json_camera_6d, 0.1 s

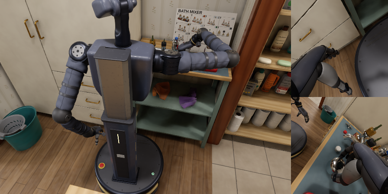R 254 -267 1407, -2 73 68, -98 -16 15, 29, tips 15 16 124, 15 75 125, 7 45 63, -10 42 56, -22 42 51. L -351 303 1519, -1 73 68, -16 67 -72, 96, tips 15 12 123, 21 -106 124, 4 -106 125, -13 -107 122, -28 -104 102. Base. Camera 1673, 1 -73 -68
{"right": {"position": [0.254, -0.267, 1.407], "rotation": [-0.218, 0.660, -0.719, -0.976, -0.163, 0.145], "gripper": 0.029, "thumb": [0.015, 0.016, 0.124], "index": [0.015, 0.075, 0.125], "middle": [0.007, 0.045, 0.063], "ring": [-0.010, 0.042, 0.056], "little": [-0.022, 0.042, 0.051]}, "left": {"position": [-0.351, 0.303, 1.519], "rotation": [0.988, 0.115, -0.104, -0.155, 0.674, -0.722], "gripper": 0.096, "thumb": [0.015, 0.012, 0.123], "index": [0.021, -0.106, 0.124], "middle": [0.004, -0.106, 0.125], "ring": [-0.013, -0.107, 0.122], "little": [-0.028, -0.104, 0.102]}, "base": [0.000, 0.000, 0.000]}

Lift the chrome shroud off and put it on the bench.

{"right": {"position": [0.254, -0.255, 1.419], "rotation": [-0.212, 0.664, -0.717, -0.977, -0.155, 0.146], "gripper": 0.014, "thumb": [0.016, 0.035, 0.121], "index": [0.017, 0.058, 0.122], "middle": [0.007, 0.045, 0.063], "ring": [-0.011, 0.043, 0.056], "little": [-0.021, 0.041, 0.051]}, "left": {"position": [-0.351, 0.304, 1.519], "rotation": [0.988, 0.116, -0.105, -0.155, 0.674, -0.722], "gripper": 0.096, "thumb": [0.015, 0.012, 0.123], "index": [0.021, -0.106, 0.124], "middle": [0.004, -0.106, 0.125], "ring": [-0.013, -0.107, 0.122], "little": [-0.028, -0.104, 0.102]}, "base": [0.000, 0.000, 0.000]}
